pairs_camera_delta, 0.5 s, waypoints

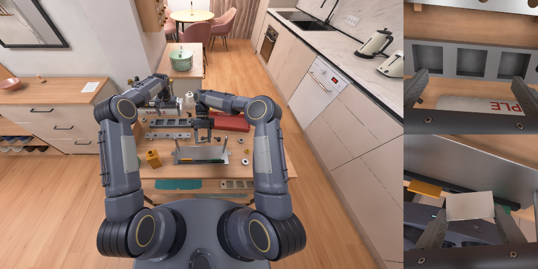R 7 34 704, 2 97 24, 92 -11 37, 59. L -200 -125 831, 0 60 80, -100 1 -1, 110. Base. Head 0 53. Camera 683, 0 -60 -80

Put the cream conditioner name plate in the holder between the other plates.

R: position x=-8 y=+79 z=-23 rotation rx=-12.9 ry=+21.9 rz=+3.1 grip=-6 | L: position x=+0 y=+0 z=+0 rotation rx=+0.0 ry=-0.1 rz=+0.0 | head pan=+0.1 tilt=+0.0
